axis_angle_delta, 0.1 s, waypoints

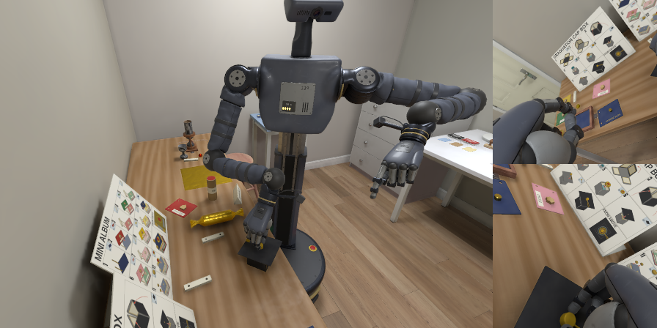R 468 -75 84, 0 0 -100, 93 -37 0, 6, tips 15 32 124, 15 61 125, 6 44 71, -10 40 63, -21 39 56. L 454 259 333, 24 4 -97, -75 64 -16, 0, tips 33 -78 95, 29 -110 121, 5 -40 64, -9 -38 59, -21 -38 54. Base. Camera 1036 -13 711, -85 -17 -49, -19 98 0

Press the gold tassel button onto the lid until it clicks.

right position: 0.0 0.1 -0.3; rotation: -0.05 0.03 1.00 0.5; gripper: 0.0; thumb: 0.0 0.3 -0.1; index: 0.0 -0.3 -0.1; middle: 0.0 0.0 -0.2; ring: 0.0 0.0 -0.2; little: 0.0 0.0 -0.1
left position: 0.0 -0.1 0.0; index: 0.0 -0.1 0.0; middle: 0.0 0.0 0.0; ring: 0.0 0.0 0.0; little: 0.0 0.1 0.1
base: 0.0 0.0 0.0
